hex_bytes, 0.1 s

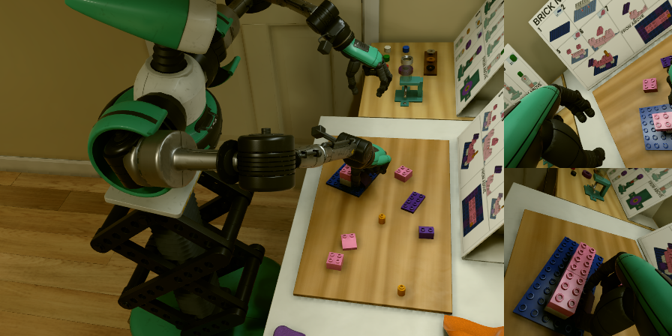R 147 948 1051, -11 99 12, 64 -2 77, 18, tips 15 25 124, 15 70 125, 7 45 63, -10 43 56, -22 42 51. L 186 802 1213, 1 100 -1, -97 1 24, 44, tips 15 -17 124, 24 -76 125, 7 -77 125, -10 -40 66, -21 -40 59. Base. Camera 1743, -9 64 76, 99 14 0

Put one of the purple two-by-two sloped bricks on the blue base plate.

7F27F87AE7F97F281BC518007E18008008218008008048128037FC8108008008008008008008008008008A1800800800800800800800800800800800800800800800800800800
